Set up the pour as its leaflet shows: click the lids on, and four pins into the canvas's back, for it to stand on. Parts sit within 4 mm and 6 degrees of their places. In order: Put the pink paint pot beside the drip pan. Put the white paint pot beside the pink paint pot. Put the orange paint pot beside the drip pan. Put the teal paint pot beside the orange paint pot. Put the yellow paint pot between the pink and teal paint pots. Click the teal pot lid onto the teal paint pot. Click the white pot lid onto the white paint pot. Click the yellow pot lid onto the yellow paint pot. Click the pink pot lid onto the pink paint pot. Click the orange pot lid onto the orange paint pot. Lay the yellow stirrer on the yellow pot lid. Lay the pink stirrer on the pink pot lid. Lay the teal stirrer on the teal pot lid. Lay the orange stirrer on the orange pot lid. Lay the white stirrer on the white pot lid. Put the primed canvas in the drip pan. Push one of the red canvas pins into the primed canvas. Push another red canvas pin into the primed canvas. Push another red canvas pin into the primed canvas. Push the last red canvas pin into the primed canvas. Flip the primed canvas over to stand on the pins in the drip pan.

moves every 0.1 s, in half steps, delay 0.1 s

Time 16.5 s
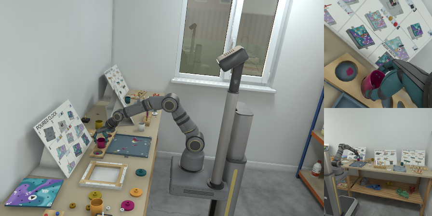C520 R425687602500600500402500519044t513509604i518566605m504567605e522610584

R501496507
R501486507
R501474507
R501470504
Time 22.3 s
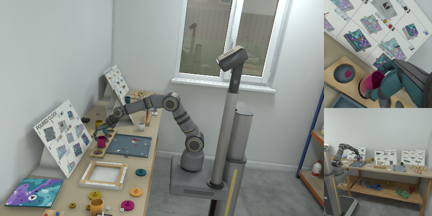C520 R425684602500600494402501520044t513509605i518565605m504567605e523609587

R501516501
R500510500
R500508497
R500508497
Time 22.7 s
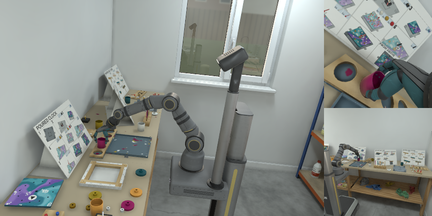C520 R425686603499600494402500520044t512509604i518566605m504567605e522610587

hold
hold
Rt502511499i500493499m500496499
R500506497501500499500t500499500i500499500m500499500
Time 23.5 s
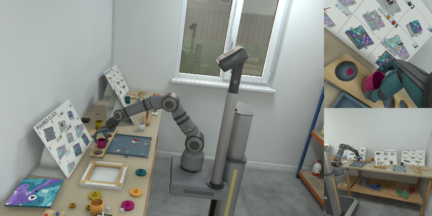C520 R425688602500600494402501520048t512507604i518567605m503569606e522610587

Rt501493500i500509500m500508500
R501498501501500499500t501489500i500513500m500512500
Rt501492500i500511500
R500498500503498500500
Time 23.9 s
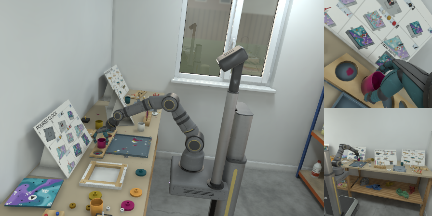C520 R425687602500600496402501519067t512499605i518578606m503578606e522610586

R499498501
R499498501503498500500
hold
hold
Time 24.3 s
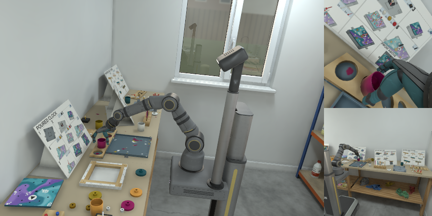C520 R425687602500600497402500518072t512497604i518581606m503582606e522610586

R500498500503500500500
hold
hold
hold
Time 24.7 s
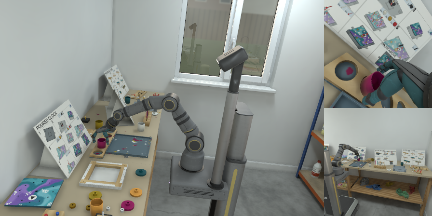C520 R425687602500600499402500518072t512497604i518581606m503582606e522610586

hold
R501500501501498499500
hold
hold
hold
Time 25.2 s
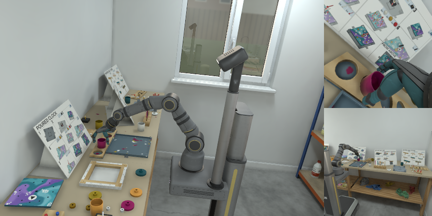C520 R425687602500600499401500517072t512497604i518581606m503582606e522610586

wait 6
R502464506500502500500
R510434515500504500500
R530422543501512501500
R553442571500520500500
R570468596500526500500
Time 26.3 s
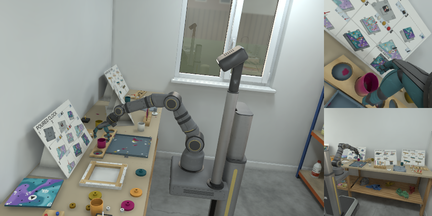C520 R427678605500600500402500519072t512497604i518581606m503582606e526607585

R576486606500528500500
R579496609500530500500
R579500609500530497500
R579500609500530497500
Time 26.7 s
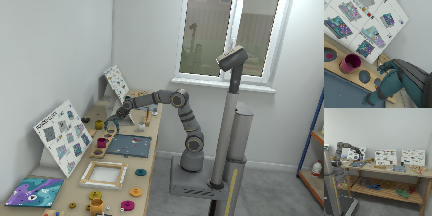C520 R440674623499600500407499535072t512497604i518581606m503582606e534603587

R579500609501528499500
R579500607500530500500
R580500608500530500500
R577500608500530500500
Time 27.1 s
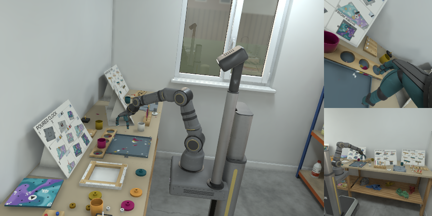C520 R454674642500600500414500552072t512497604i518581606m503582606e539601590

R579500609501528499500
R577500608501528499500
R577500608501530499500
R574500601500528500500
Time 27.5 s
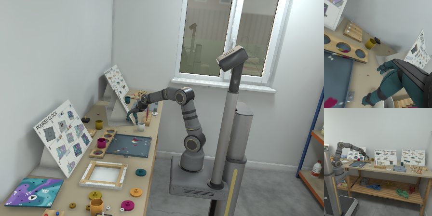C520 R468674661500600500425500566072t512497604i518581606m503582606e541601593

R566504592500526500500
R545512562
R525522534501510499500
R508518512
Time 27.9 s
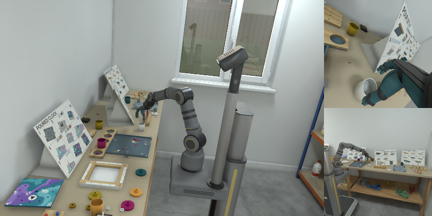C520 R479675678500600500436500577072t512497604i518581606m503582606e540603598

hold
hold
R499500499
hold
hold
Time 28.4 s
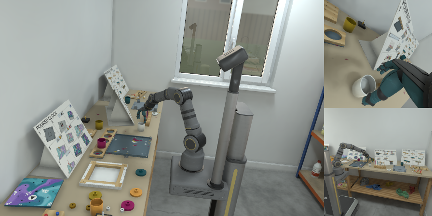C520 R480678679500600500438500578072t512497604i518581606m503582606e539603599

hold
R499520499
R499540499
R499556499499498501500
R499552499
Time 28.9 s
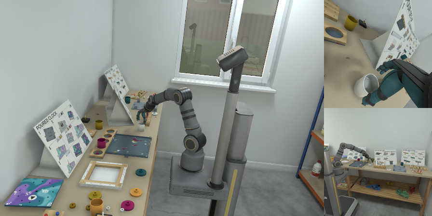C520 R480683679500600500437500578072t512497604i518581606m503582606e538604600

R499540499
R499526499
R500514500
R500506500
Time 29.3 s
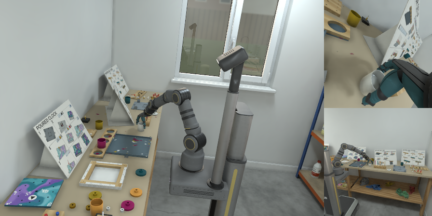C520 R480689679500600500437500578072t512497604i518581606m503582606e537605602

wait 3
Rt500505500i500496500m500496500
hold
Rt500505500i500496500m500496500
Rt500505500i500496500m500495500
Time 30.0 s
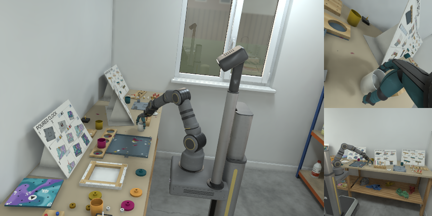C520 R480689678499600500437500578066t513500605i518578606m503579606e537605602

Rt500505500i500496500m500495500
Rt500505500i500496500m500495500
Rt500505500i500496500m500495500
Rt500504500i500496500m500495500
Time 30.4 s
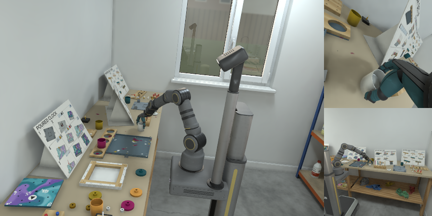C520 R480689678499600500437500578053t513507605i518573606m503572606e537605602

Rt500504500i500496500m500495500
Rt500504500i500496500m500495500
Rt500499500i500496500m500500499
Ri500499500
Rt500508499i500497499m500497499
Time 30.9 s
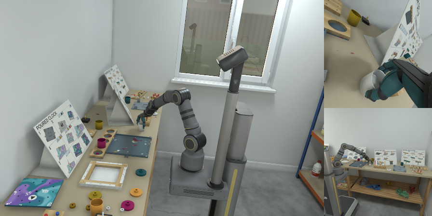C520 R480689678499600500437500578049t513508605i518569606m503569605e537605602

Rt501517498i500492499m500494499
Rt501523496i500488498m500492499
Rt501521497
Rt501521496i499486498m500490498
hold
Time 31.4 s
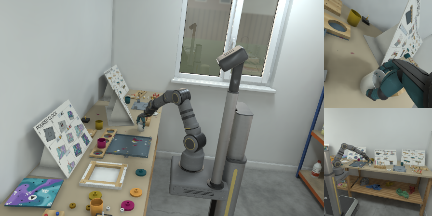C520 R480689678500600500437500578045t513511604i518568605m503569605e537605602

hold
R500464500
R497426497
R487394479500496500500
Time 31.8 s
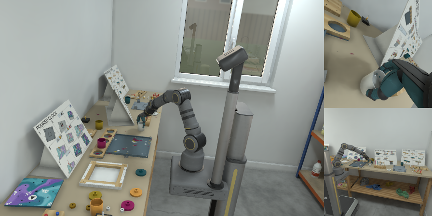C520 R480684678499600500437500578044t513511604i517568605m503568605e538604601

R474394459500490500500
R455422428499482499500
R440456403500474497500
R431486387500470497500
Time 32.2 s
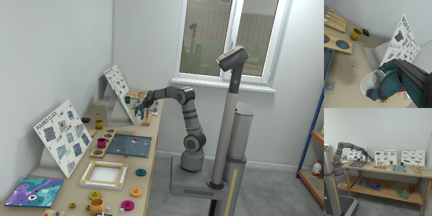C520 R475670670500600500432500573044t513511604i517568605m503568605e542601595

R429496381500468500500
R429500381500470500500
R427500382499470501500
R427500382500470500500
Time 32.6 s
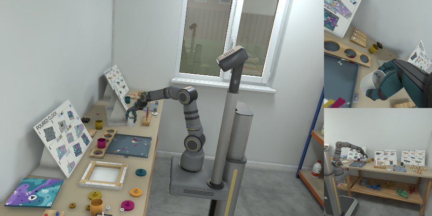C520 R463669649500600500419500559044t513511604i517568605m503568605e544599589

R427498382500468500500
R429498381500468500500
R429500381500468500500
R429500384499470499500
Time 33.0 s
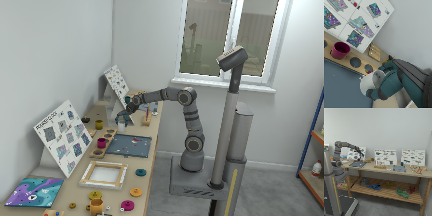C520 R450669628500600501409500542044t513511604i517568605m503568605e543599586

R427500382499470499500
R427500382499470501500
R429500381499468501500
R430502383499470501500
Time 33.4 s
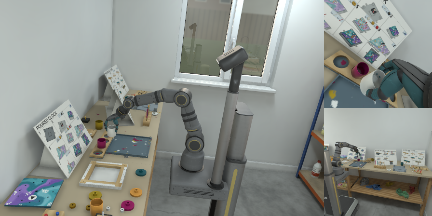C520 R436669604501600501403500522044t513511604i517568605m503568605e536601584

R431508387500470500500
R443532406500476500500
R457556431500482500500
R475562460499490501500
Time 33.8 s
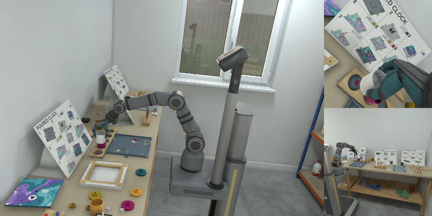C520 R426674586501600501400501507044t513511604i517568605m503568605e527606581

R490550482
R497528497
R501514501
hold
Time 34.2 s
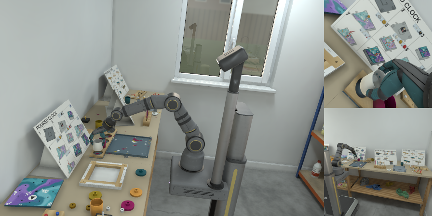C520 R425680584501600500400501505044t513511604i517568605m503568605e525607581

hold
hold
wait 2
R499514501
R499528501499498501500
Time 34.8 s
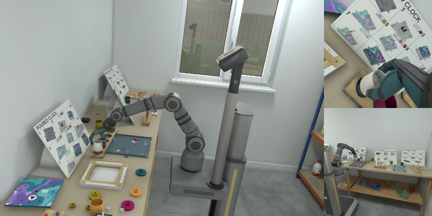C520 R425681584500600500400500505044t513511604i517568605m503568605e524608581

R500536500
R501532501
R501524501
R500516503
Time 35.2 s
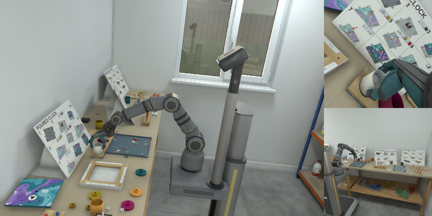C520 R425687584500600500400500504044t513511604i517568605m503568605e523609582

hold
Rt500521496m501491498
hold
hold
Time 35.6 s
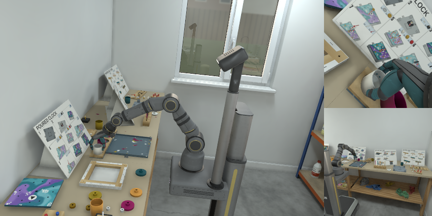C520 R424688584500600500400500504044t512511604i517567605m503568605e522609582

Rt500511499i500493500m500495500
Rt501500500i500501500m499500500
Rt501499500m500501500
Rt501499500i500502500m500502500
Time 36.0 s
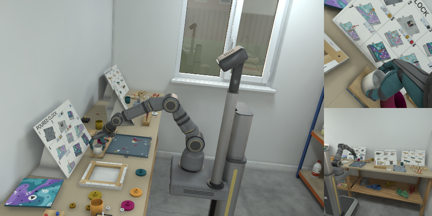C520 R424688584500600500400500504047t513509604i518569605m503569605e522609582

Rt500499500i500502500m500502500
Rt500498500i500503500m500503500
Rt500491500i500508500m500508500
Rt500488500i500511500m500511500
Rt500490500
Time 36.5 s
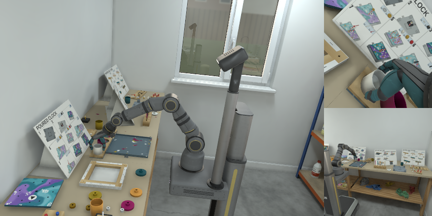C520 R424688584500600500400500504058t513504605i518575605m503575605e522609582

Rt500495500m501505500
Rt500499500m501501500
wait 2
R500498500
R500492500
R500480500
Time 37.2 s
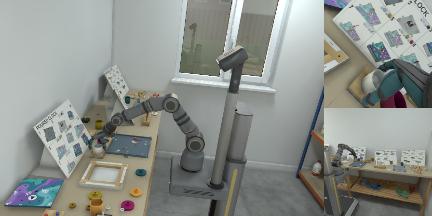C520 R424688584500600500400500504072t513497604i518582605m504582605e522609582

R500452500
R501416499
R504404475500498500500
R512422436500494500500
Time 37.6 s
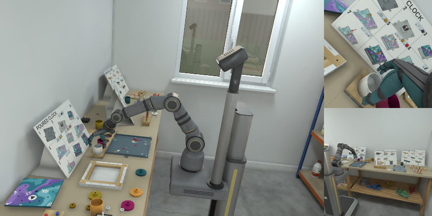C520 R425678584500600500400500504072t513497604i518582605m504582605e526606581

R517456396500490500500
R523482375500488500500
R525496368500488500500
R526500367500486500500
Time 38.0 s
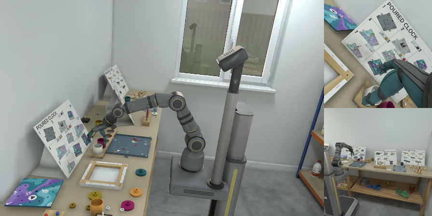C520 R428670566499600500400499498072t513497604i518582605m504582605e530604575

R525500368500486500500
R525500368499486499500
R523500367499486499500
R523500367500486500500
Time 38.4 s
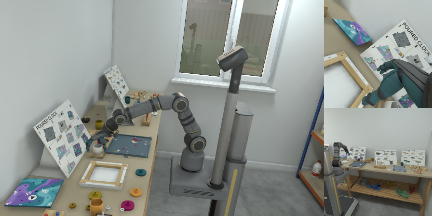C520 R432670545499600500400499491072t513497604i518582605m504582605e531604570

R523498367500486500500
R525498368500488500500
R525498368500488500500
R525500368500488500500
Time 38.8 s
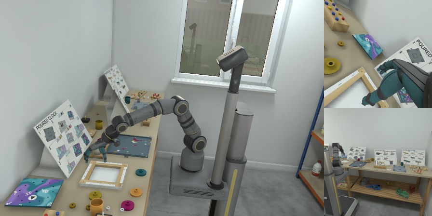C520 R437670519500600500402500482072t513497604i518582605m504582605e530607561

R525500368500486500500
R525500368497486500500
R525500368499486501500
R525500368499486501500
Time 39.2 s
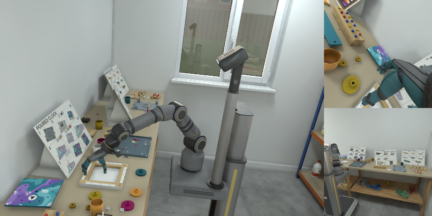C520 R441670498500600501403500475072t513497604i518582605m504582605e528612554

R524508377500488500500
R520522391500488500500
R515532420
R507536456499494501500
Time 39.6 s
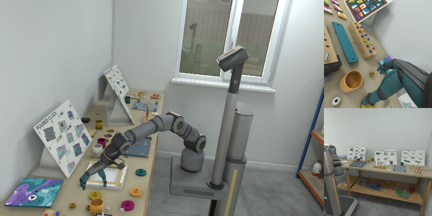C520 R446673473500600501406501467072t513497604i518582605m504582605e524625540

R502528485
R500518500
hold
hold
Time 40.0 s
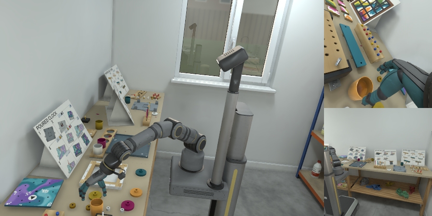C520 R446677470500600501406500465072t513497604i518582605m504582605e523627539

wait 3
R500498503
R498498504
hold
R500498503
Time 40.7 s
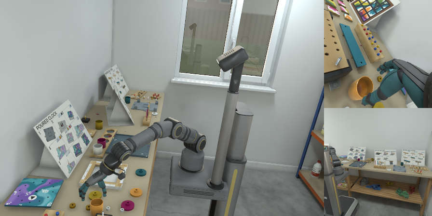C520 R446678470500600500406500465072t513497604i518582605m504582605e523627539

hold
hold
R511514501
R521532500499500499500
R523548498
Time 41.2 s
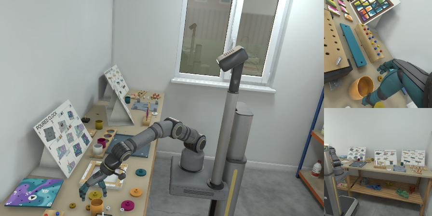C520 R448680470500600500406500465072t513497604i518582605m504582605e524625539

R511550501
R503542500
R499528501
R500516503
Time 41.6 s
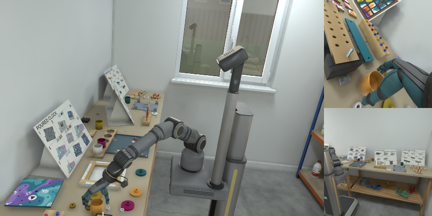C520 R449688469500600500406500465072t513497604i518582605m504582605e525626538

hold
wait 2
Rt500503500i500497500m500497500
Rt500505500i500495500m500495500
Ri500495500m500495500
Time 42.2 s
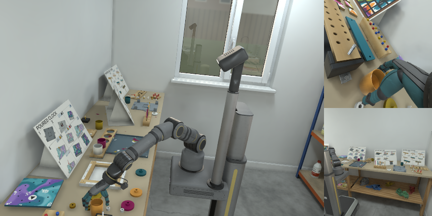C520 R449689469500600500406500465069t513498605i518580605m504580605e525626538

Rt500504500i500495500m500495500
Rt500505500i500495500m500495500
Ri500495500m500495500
Rt500505500i500495500m500495500
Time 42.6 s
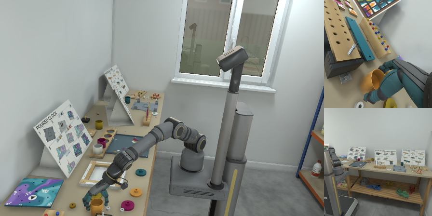C520 R449689469500600500406500465057t513504605i518574605m504574605e525626538

Rt500504500i500495500m500495500
Rt500504500i500495500m500495500
Rt500504500i500495500m500495500
Rt500499500i501500500m500495500
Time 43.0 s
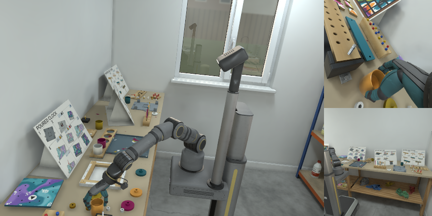C520 R449689469500600500406500465048t513507605i518568605m504568605e525626538

Rt500504500i500498500m500499500
Rt500513499i500493499m500498499
Rt501522497i499488498m500495498
Rt501522497i499487498m500494498
Rt501522497i499486498m500491499
hold
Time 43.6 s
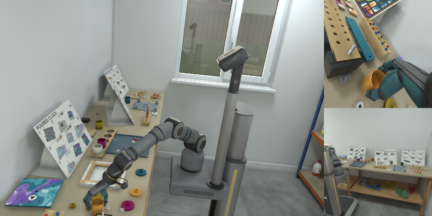C520 R449689469500600500406500465045t513510605i518567605m503567605e525626538

hold
R500464500t501522496i500486498
R500428503
R500390508
R499382523500502500500
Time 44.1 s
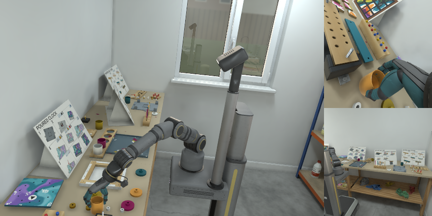C520 R449682469500600500406500465044t513510605i518567605m503567606e525624540

R495400555500508500500
R491430589500512500500
R487464618500516500500
R487484630500518500500
